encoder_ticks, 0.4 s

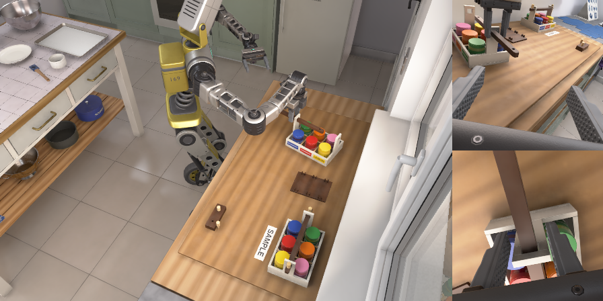R joints 82 61 -78 104 -92 96 -88, 435 -294 134, 0 1 -100, 76 65 1, 40. L joints 71 60 -88 128 -30 20 -79, 335 7 204, 2 -98 -18, -100 -2 0, 90. Torso joints 417. Base. Camera -39 -1521 1328, 8 67 -74, 98 -17 -4
2984,2744,1162,3232,999,3137,1047,40,2856,2731,1042,3501,1705,2280,1144,90,417,0,0,2048

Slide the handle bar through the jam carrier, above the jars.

3003,2742,1173,3228,1014,3162,1045,40,2856,2731,1042,3501,1705,2280,1144,90,417,0,0,2048
